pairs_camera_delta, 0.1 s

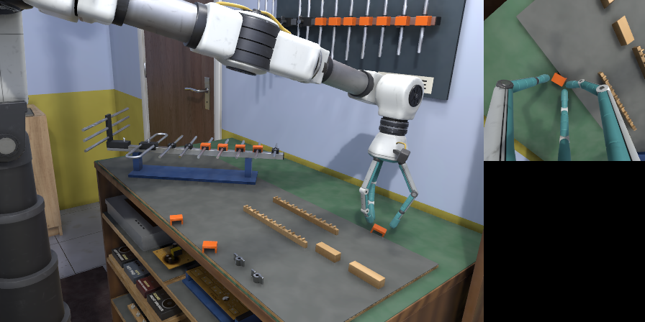R 310 133 924, -12 96 24, -86 -22 46, 29, tips 0 -42 200, 9 5 199, -9 6 199. Base. Camera 453, 2 -95 -32

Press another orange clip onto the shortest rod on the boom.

position x=-1 y=+0 z=+0 rotation rx=-0.3 ry=+0.0 rz=+0.1 grip=+1 thumb thumb_x=+0 thumb_y=+0 thumb_z=+0 index index_x=+0 index_y=+0 index_z=+0 middle middle_x=+0 middle_y=+0 middle_z=+0
